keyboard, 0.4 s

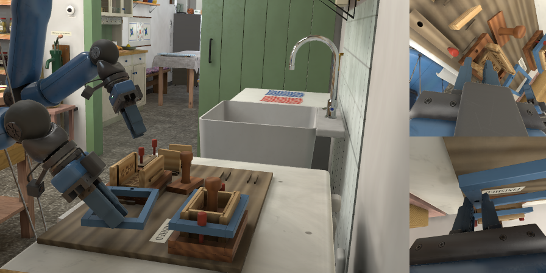R -144 336 788, 68 73 -5, 6 0 100, 18. L -159 271 1181, 45 83 -33, 33 -49 -81, 23. Base. Camera 397, 1 23 97, 100 -4 0

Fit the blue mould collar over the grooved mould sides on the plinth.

R> a3 r60 w48 e2 x18
